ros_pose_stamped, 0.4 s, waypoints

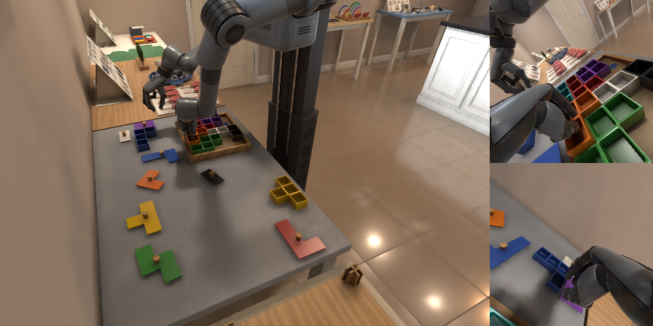R 387 -325 131, 1 1 -100, 97 -23 1, 15, tips 16 31 123, 25 63 125, 6 62 125, -13 41 67. L 340 -126 65, -7 -8 -99, 33 94 -10, 0, tips 17 -38 123, 24 -54 125, 6 -54 124, -14 -43 57. Base. Camera 801 772 674, -50 -62 -61, -77 63 0
right_pose: {position: {x: 0.3871, y: -0.3245, z: 0.1306}, orientation: {x: 0.786, y: 0.619, z: 0.005, w: 0.000}}
right_gripper: {position: 0.0149}
right_thumb: {thumb_x: 0.0163, thumb_y: 0.0312, thumb_z: 0.1235}
right_index: {index_x: 0.0249, index_y: 0.0629, index_z: 0.1250}
right_middle: {middle_x: 0.0056, middle_y: 0.0624, middle_z: 0.1249}
right_ring: {ring_x: -0.0131, ring_y: 0.0406, ring_z: 0.0669}
left_pose: {position: {x: 0.3403, y: -0.1261, z: 0.0648}, orientation: {x: -0.169, y: -0.984, z: 0.048, w: 0.029}}
left_gripper: {position: 0.0000}
left_thumb: {thumb_x: 0.0165, thumb_y: -0.0376, thumb_z: 0.1229}
left_index: {index_x: 0.0241, index_y: -0.0540, index_z: 0.1246}
left_middle: {middle_x: 0.0056, middle_y: -0.0537, middle_z: 0.1241}
left_ring: {ring_x: -0.0136, ring_y: -0.0430, ring_z: 0.0567}
base: {forward: 0.0000, left: 0.0000, turn_left: 0.000}

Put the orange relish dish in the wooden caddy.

right_pose: {position: {x: 0.3870, y: -0.3244, z: 0.1307}, orientation: {x: 0.786, y: 0.619, z: 0.005, w: 0.000}}
right_gripper: {position: 0.0150}
right_thumb: {thumb_x: 0.0163, thumb_y: 0.0313, thumb_z: 0.1235}
right_index: {index_x: 0.0244, index_y: 0.0626, index_z: 0.1250}
right_middle: {middle_x: 0.0056, middle_y: 0.0625, middle_z: 0.1249}
right_ring: {ring_x: -0.0132, ring_y: 0.0406, ring_z: 0.0666}
left_pose: {position: {x: 0.3410, y: -0.1270, z: 0.0548}, orientation: {x: -0.169, y: -0.984, z: 0.048, w: 0.029}}
left_thumb: {thumb_x: 0.0216, thumb_y: -0.0679, thumb_z: 0.1082}
left_index: {index_x: 0.0231, index_y: -0.0369, index_z: 0.1165}
left_middle: {middle_x: 0.0056, middle_y: -0.0399, middle_z: 0.1164}
left_ring: {ring_x: -0.0134, ring_y: -0.0427, ring_z: 0.0567}
